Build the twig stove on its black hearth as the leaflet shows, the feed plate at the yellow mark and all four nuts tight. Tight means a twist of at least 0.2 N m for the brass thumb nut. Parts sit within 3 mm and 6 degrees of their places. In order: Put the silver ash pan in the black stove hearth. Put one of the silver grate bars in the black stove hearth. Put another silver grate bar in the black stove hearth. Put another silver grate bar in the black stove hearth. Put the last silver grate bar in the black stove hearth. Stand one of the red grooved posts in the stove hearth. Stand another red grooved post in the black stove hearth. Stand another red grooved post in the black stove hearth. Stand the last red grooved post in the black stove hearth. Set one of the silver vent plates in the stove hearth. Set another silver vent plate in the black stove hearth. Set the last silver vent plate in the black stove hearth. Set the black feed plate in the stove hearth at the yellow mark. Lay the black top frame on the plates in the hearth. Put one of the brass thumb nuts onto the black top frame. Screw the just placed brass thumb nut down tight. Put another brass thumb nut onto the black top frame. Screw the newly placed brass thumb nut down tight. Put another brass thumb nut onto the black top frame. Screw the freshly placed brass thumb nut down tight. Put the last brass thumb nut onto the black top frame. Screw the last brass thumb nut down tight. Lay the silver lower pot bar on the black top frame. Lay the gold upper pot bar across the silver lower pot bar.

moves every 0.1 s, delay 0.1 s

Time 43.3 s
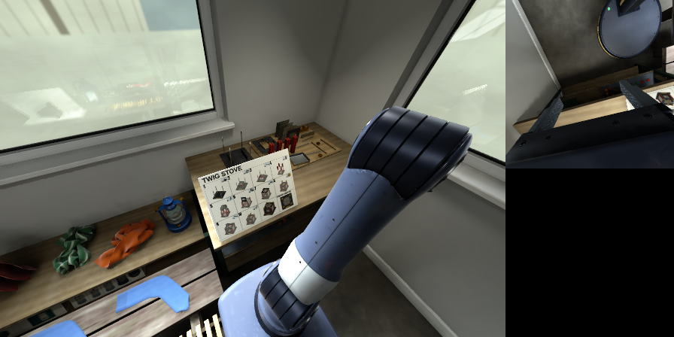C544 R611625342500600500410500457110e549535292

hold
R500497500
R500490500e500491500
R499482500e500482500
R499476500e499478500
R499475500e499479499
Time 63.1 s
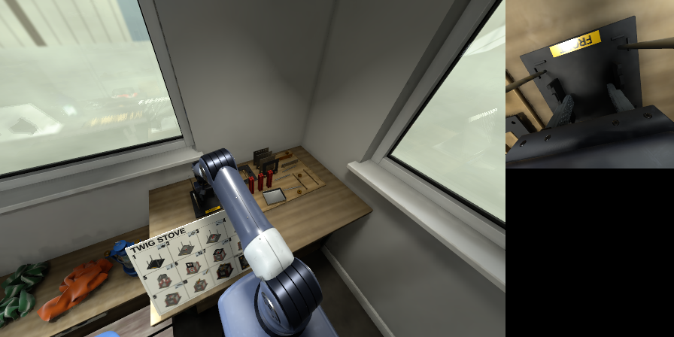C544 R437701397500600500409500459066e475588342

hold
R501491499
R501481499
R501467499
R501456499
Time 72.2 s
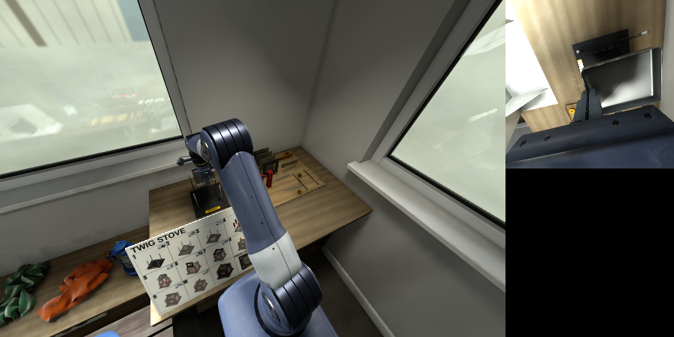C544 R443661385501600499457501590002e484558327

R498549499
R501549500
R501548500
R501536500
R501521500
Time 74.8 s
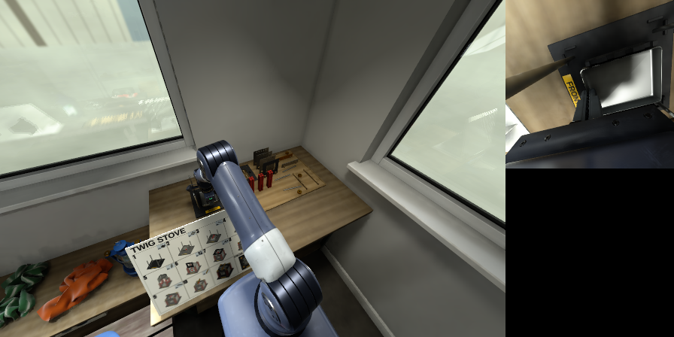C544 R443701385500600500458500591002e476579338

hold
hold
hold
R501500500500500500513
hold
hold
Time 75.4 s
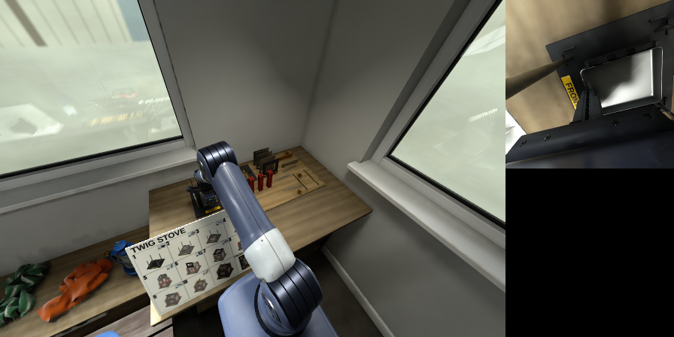C544 R443702385500600500458500591011e476579339

hold
hold
R501499499
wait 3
R501490499
R501480499
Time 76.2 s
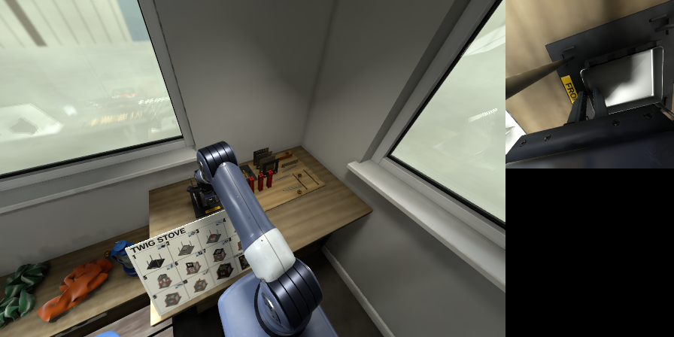C544 R443701385500600500458500591015e476578338

R503465498500498500500
R507457495500496500500
R515459489501490501500
R522472484501485501507
R525486482502482500500
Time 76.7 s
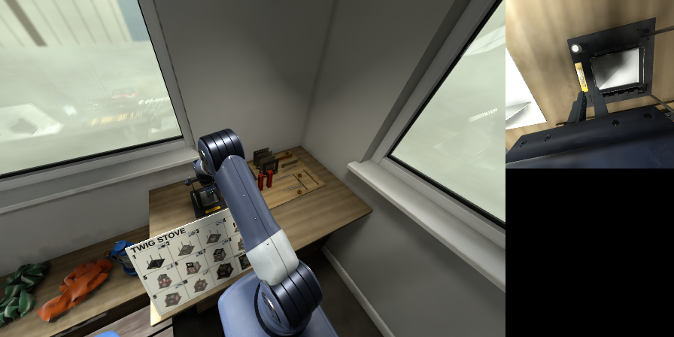C544 R449682381499600501446498584020e483562330

R526498481502481500500
R526504481501482500500
R527505481501482500500
R526505483502481500500
R526504486502481500500
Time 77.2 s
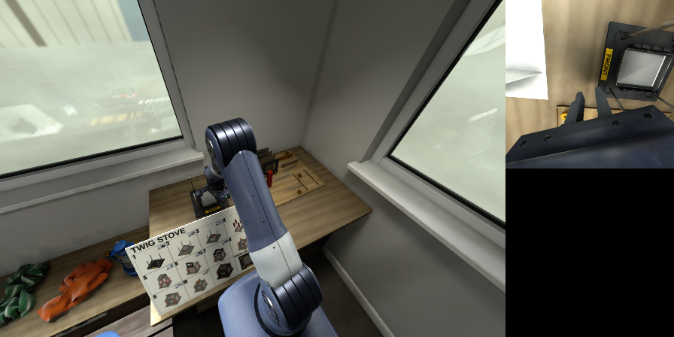C544 R461683372498600504422496562022e488556327

R525504490502482499500
R525505494502481499500
R524505499502481499500
R523504503502482499500
R522504508502482500500
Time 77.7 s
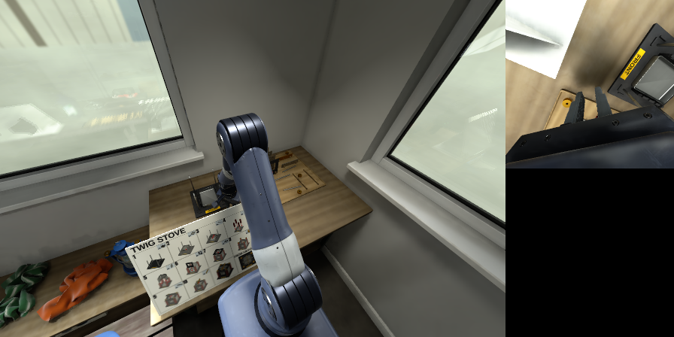C544 R476686369497600508404495527022e496553327

R522505512502482499500
R521505517503481499500
R520504520503481499500
R520504523502482499500
R520504525502482499500
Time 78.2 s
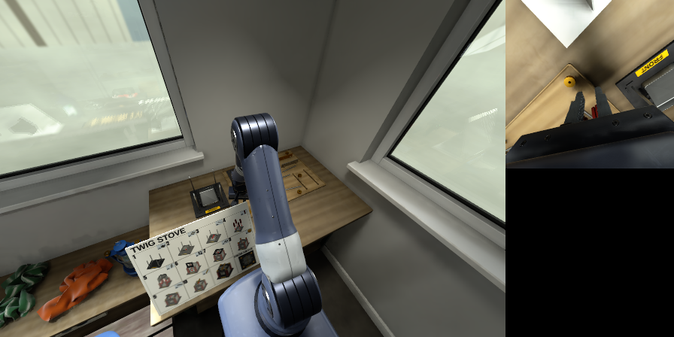C544 R487688379495599510400495492022e503556333

R520504525503481498500
R520504525503481498500
R517504522503484499500
R515505520503486499500
R511509513502490499500
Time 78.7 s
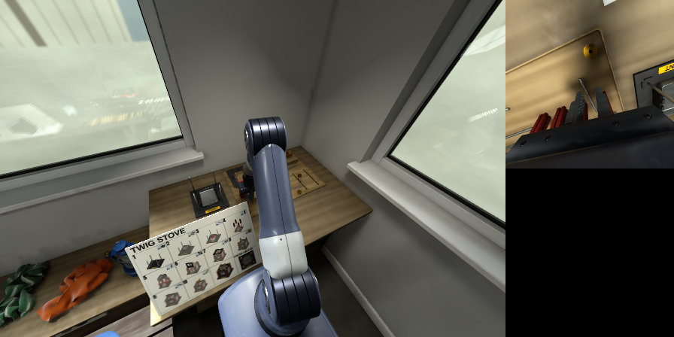C544 R496691392493599513408499461022e509561340

R506512507501495499500
R502509502
hold
hold
R500499499500499500500
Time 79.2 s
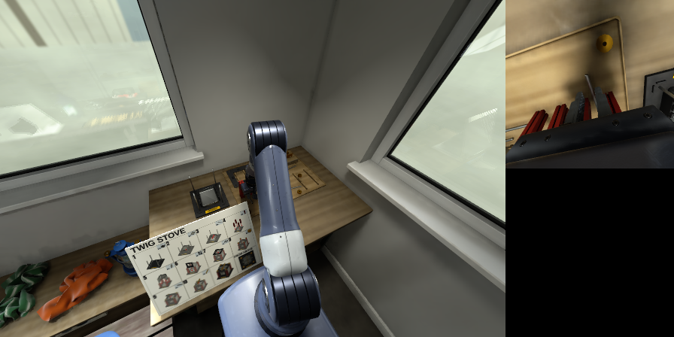C544 R498695394494599513410500457022e510564342

hold
hold
R501499499
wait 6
R500504500500501500500
R499509499
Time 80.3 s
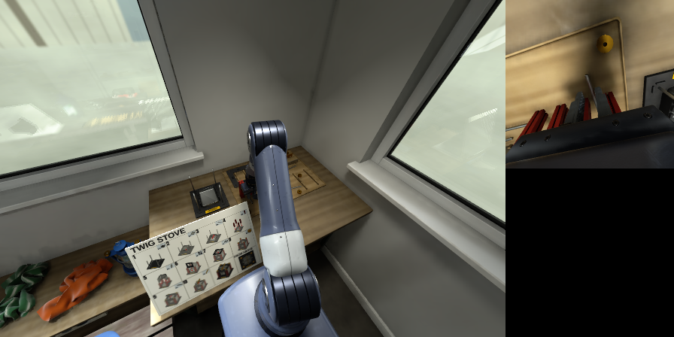C544 R498696394494599513410500456022e510565343

R499515499
R499518499501501500500
R500515500
R500511499
hold
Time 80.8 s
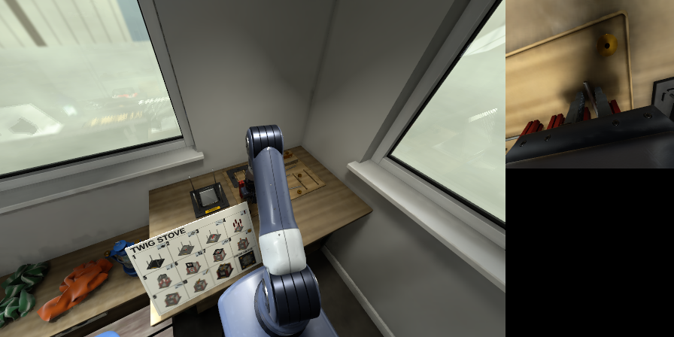C544 R497704394494599514409500457022e509570346

R500501499
R500500499500500500478
hold
hold
hold
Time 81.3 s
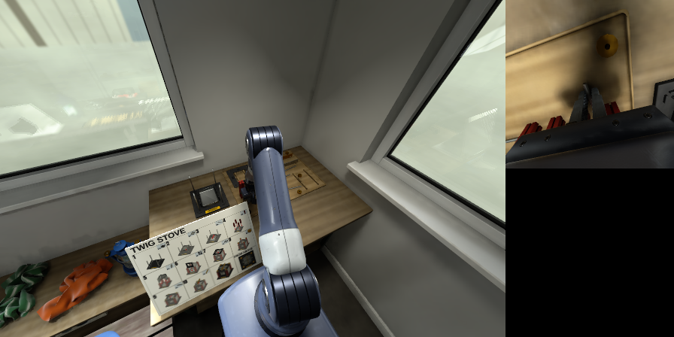C544 R497704394494599514410500457008e508570347

hold
hold
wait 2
R501492500
R501481499
R501466499
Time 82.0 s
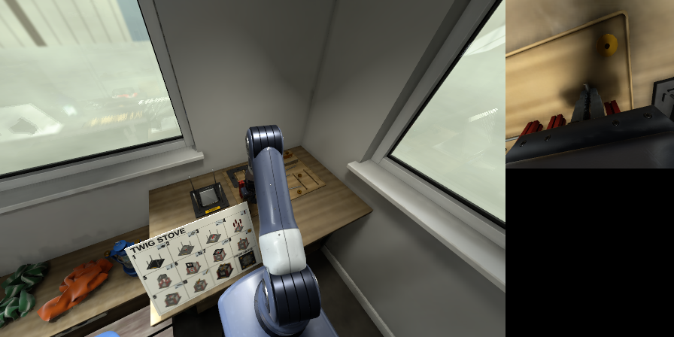C544 R497700394494599514410500457007e509568345

R500454499
R500448499
R499446499500499500500
R496447500499496500500
R491449501500492500500
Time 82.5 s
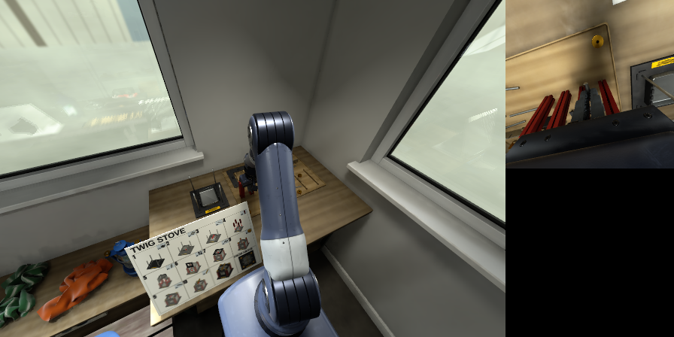C544 R497673394494599513411500455007e511551330

R485463502500488499500
R480479503500484499500
R478493505500482499500
R478502505500481500500
R478506504500481500500
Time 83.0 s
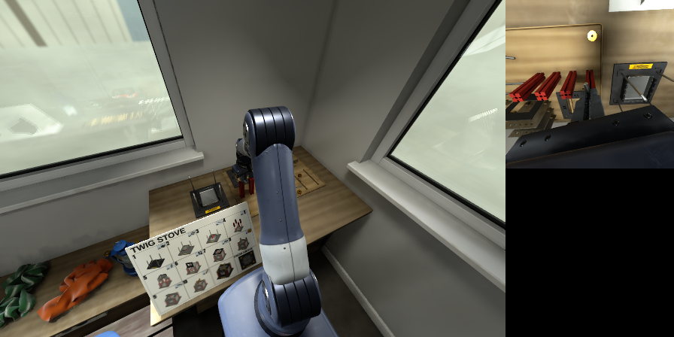C544 R486663396491599511428501431007e508549327

R478507504501482500500
R479507504501482500500
R478507503501481500500
R478507503501482500500
R478508504501482500500
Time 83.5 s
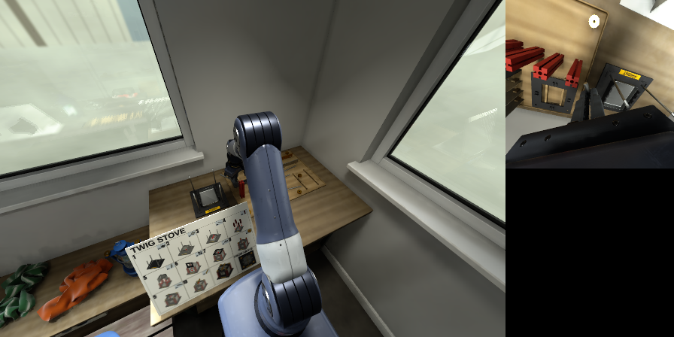C544 R474667398489599508457503410007e502554331

R479507504502482500500
R479507504502482500500
R478506504501482500500
R478507503501482500500
R478507503502481501500
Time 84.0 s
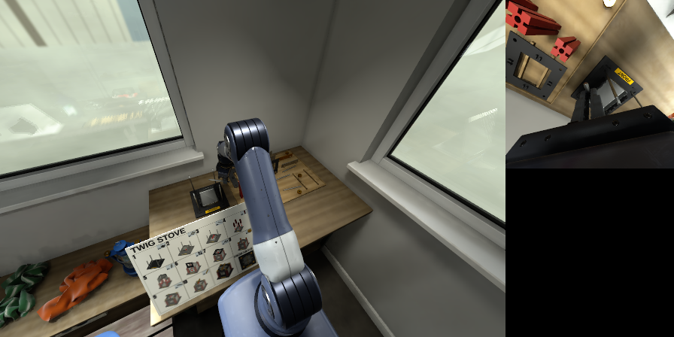C544 R463671401487599506486504401007e497559335

R479507504502482501500
R478507504502482501500
R478507504502482501500
R478508504502481501500
R479512503502482501500
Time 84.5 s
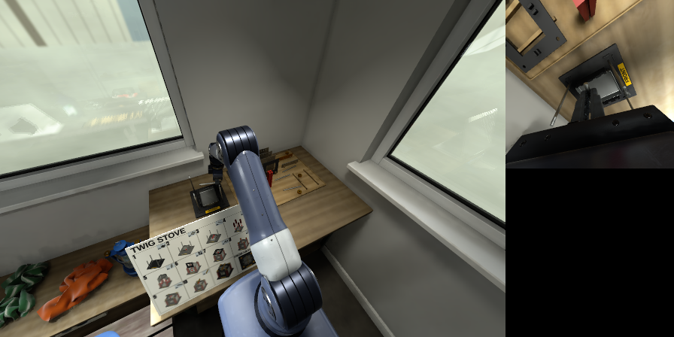C544 R449677403483599504525508404007e489568339

R483524503502485501500
R487535503501489501500
R493532501501494500500
R498522500
R500509499
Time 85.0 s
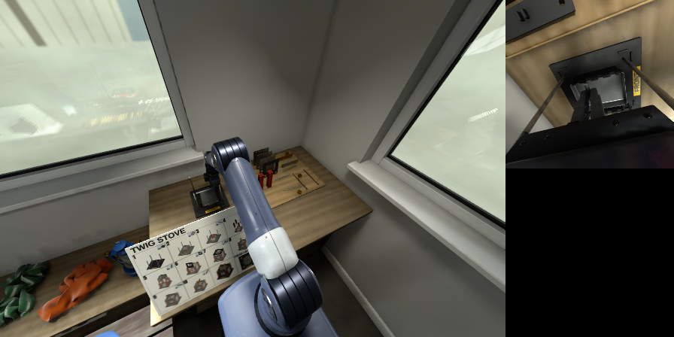C544 R443691404483598503542510410007e485579343

R501502499
hold
hold
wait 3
R501502500
R501504499
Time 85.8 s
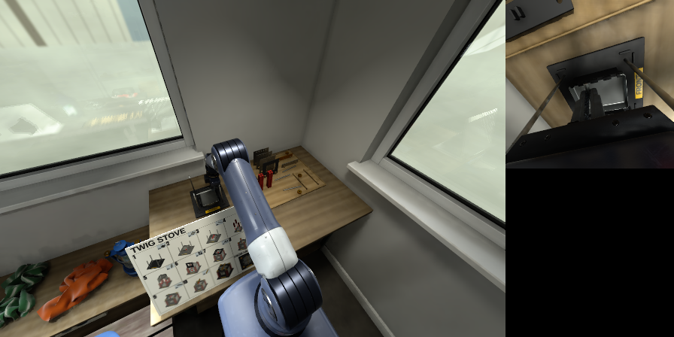C544 R443693404483598503541510410007e484581344

R501506499
R501507499
R501506500
R500503500500500501500
hold
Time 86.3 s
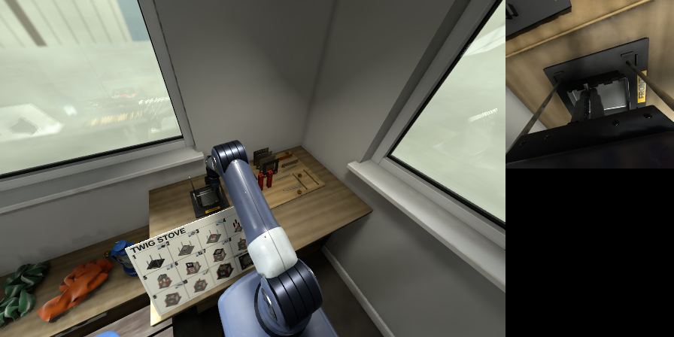C544 R443696404482598503541510410007e484583345

hold
hold
R501501499500500500510
R501501499500500500507
hold
hold
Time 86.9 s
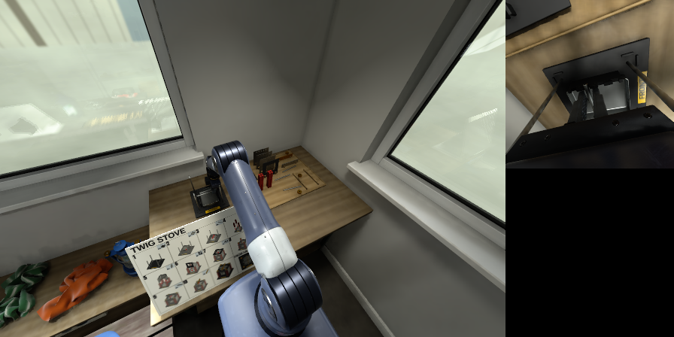C544 R443696404482598503541510410014e484583345

hold
hold
R501491500
R501482500
R504468500
R509458501500500500508
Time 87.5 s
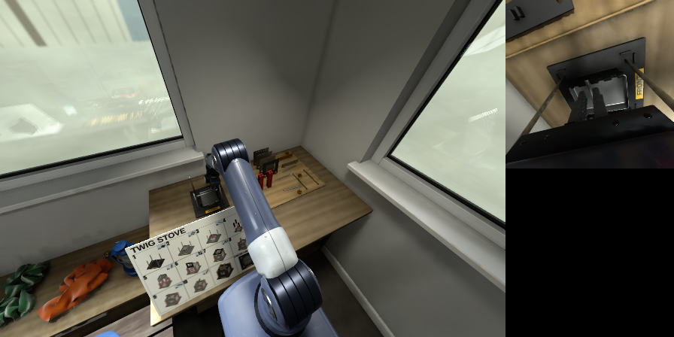C544 R444689404482598503541510410014e485578343

R518455505
R528459509500500499500
R538470512500500498500
R544482514501500498500
R550490516501500498500
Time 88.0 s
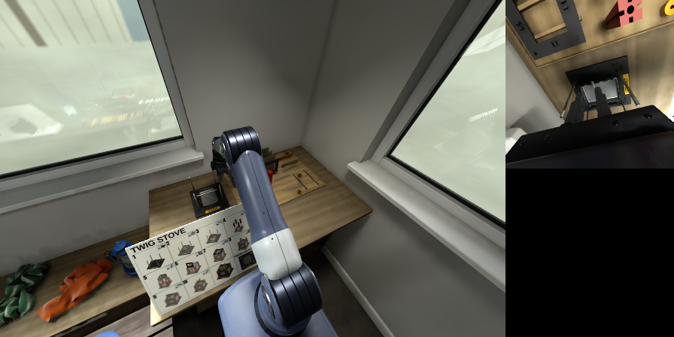C544 R457671409484599503542510410022e493568340

R550494516
R550497516500500498500
R550498516501500498500
R549499516501500498500
R549498516501500498500
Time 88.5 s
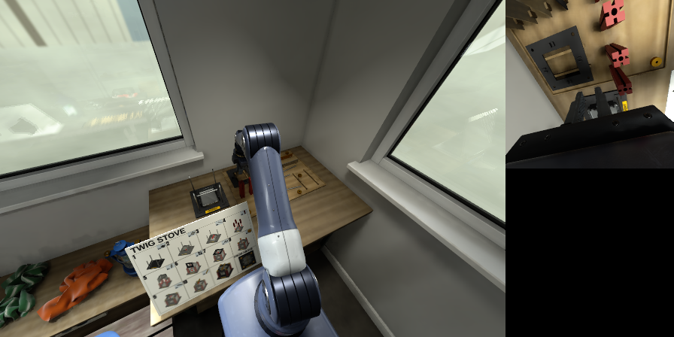C544 R487669419487599505542510410022e508567344

R550498516501500498500
R551498516501500498500
R551498516501500498500
R549498516501500498500
R550498516501500498500
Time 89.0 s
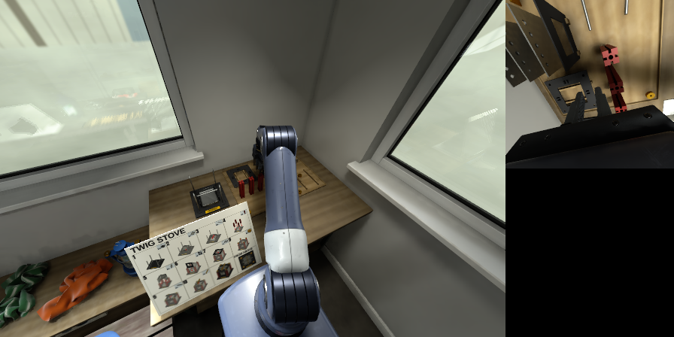C544 R511668428490599506542510410022e519571348

R548498516501499498500
R549498516501500498500
R550499516501500498500
R548505515501500498500
R546514514501500498500
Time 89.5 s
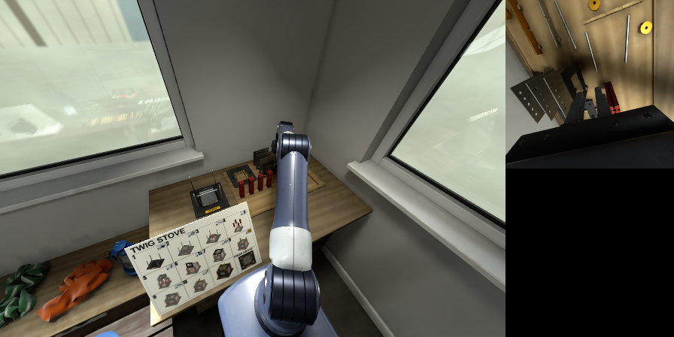C544 R541669438493600507543509410022e534583354

R538526512501500498500
R530536510
R519543506501500499500
R509543503
R503534501
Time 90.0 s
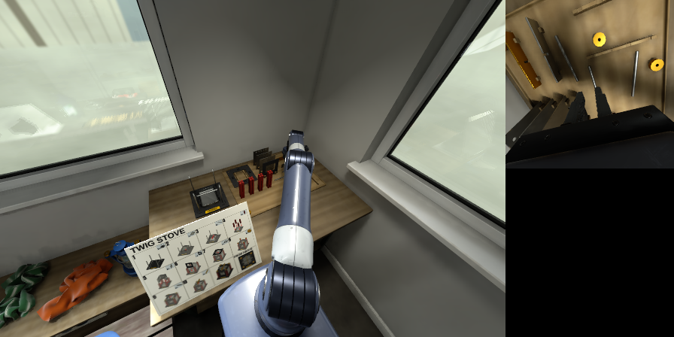C544 R555689442495600508543509410022e541604359

R500521500
R499509499
R500502499
R500499499
hold
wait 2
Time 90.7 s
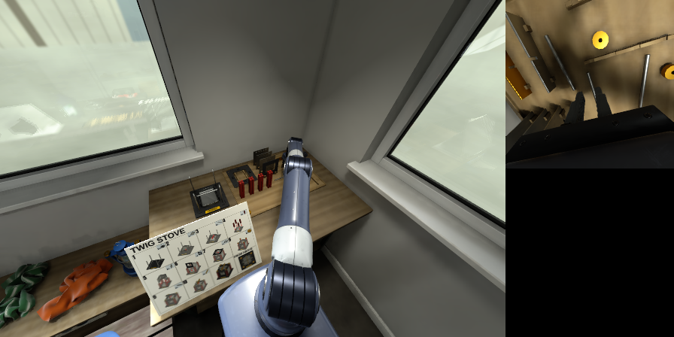C544 R555695443495600508543509410022e541608359

R499499499
hold
R499499498
hold
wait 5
R501503499500499500500
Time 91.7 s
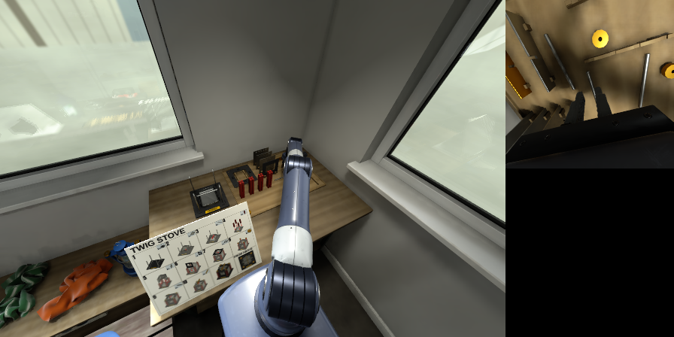C544 R555695442495600508543509410022e541608359

R501509499
R502516499500498500500
R502518499
R501516499
R500510500
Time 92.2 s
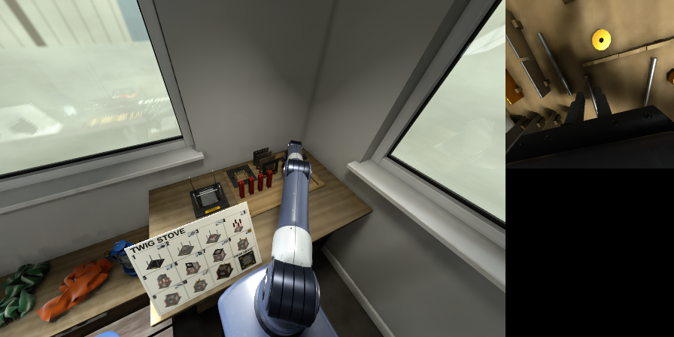C544 R556702442495600508545509411022e542615360

R499506499
hold
hold
R500500499501499500478
hold
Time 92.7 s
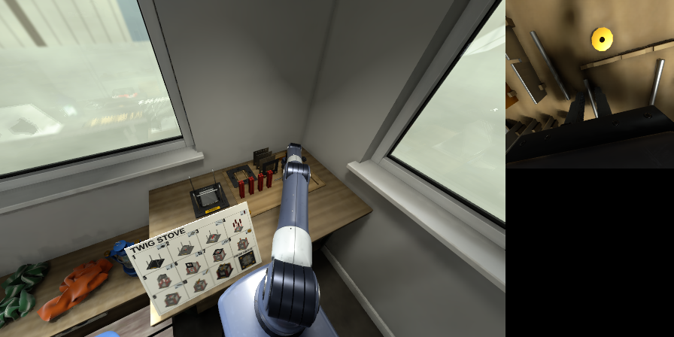C544 R556705442495600508546509412022e542616360

R499500499500500500500
hold
hold
hold
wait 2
R500491499
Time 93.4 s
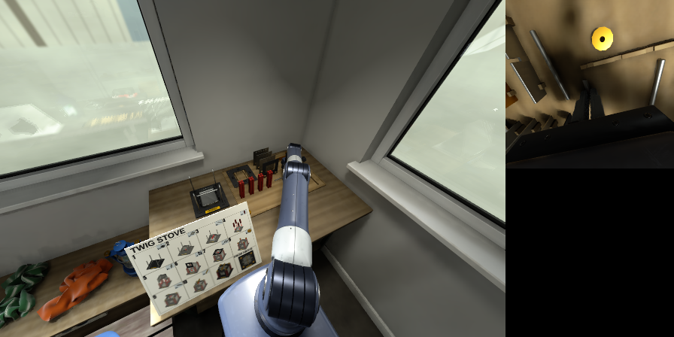C544 R556705442495600508546509412007e542616360

R500480499
R500463499
R500452498
R497446497
R492445495
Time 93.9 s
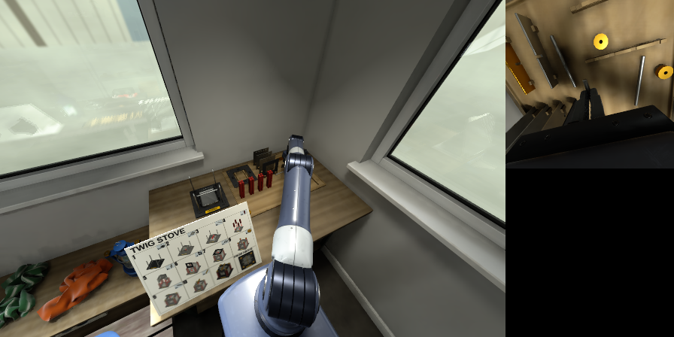C544 R555685442495600509546510412007e541600358

R481451490
R472458486499500500500
R462468481
R455479478498501499500
R451488476
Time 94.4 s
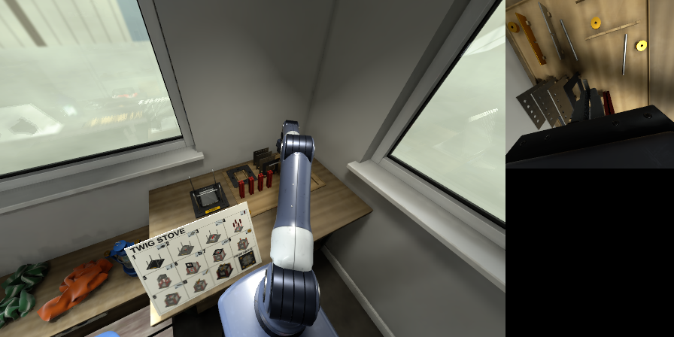C544 R538665435496600507545508411007e532577351

R450494476
R451496476499501500500
R451496476498501500500
R450495476
R450495476499500500500
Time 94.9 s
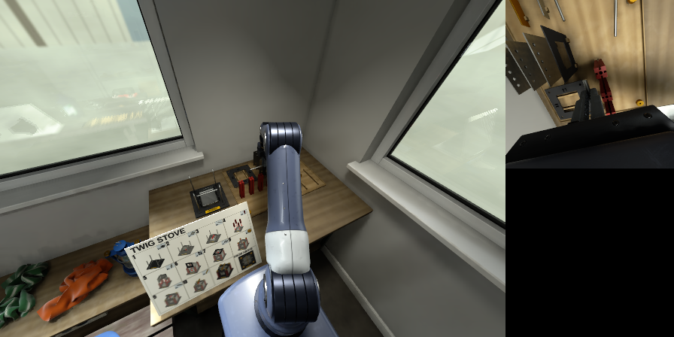C544 R511663422497600505545506411007e518565343

R451496477499501500500
R451496476498501500500
R451496476
R450496476499500500500
R451495477499501499500
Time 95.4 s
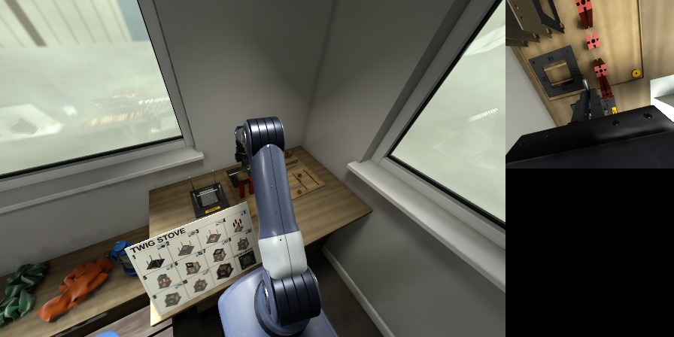C544 R484661410498600503544504410007e504559337

R451496476498501499500
R452497477
R452500477499500500500
R454509478499501500500
R458520480
